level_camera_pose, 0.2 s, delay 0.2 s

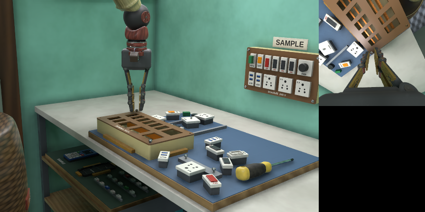R -68 293 1157, 0 100 1, -100 0 -1, 15. Camera 380, 1 25 97, 100 -2 0
R483573539500600501400500499015

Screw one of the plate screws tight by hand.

R482573539500600501446501416015
